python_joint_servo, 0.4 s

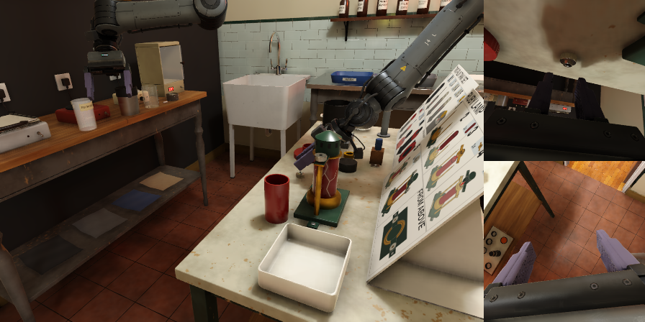R joints 29 -2 57 77 66 -101 22, 455 -474 251, 44 37 -82, 64 -77 0, 94. L joints 30 32 -105 74 1 4 31, 273 45 49, 12 -70 -71, 98 17 0, 36. Torso joints 771. Base. Camera 1062 279 415, -80 -44 -40, -46 89 -4
right.servo_j([0.507, -0.027, 0.991, 1.348, 1.151, -1.761, 0.383])
right.gripper.move(0.094)
left.servo_j([0.517, 0.555, -1.834, 1.289, 0.012, 0.077, 0.548])
left.gripper.move(0.036)
torso.move(0.771)
base.move(0.000, 0.000, 0.000)

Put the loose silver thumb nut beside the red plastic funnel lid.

right.servo_j([0.506, -0.027, 0.991, 1.348, 1.151, -1.762, 0.383])
left.servo_j([0.509, 0.542, -1.831, 1.260, 0.015, 0.090, 0.548])
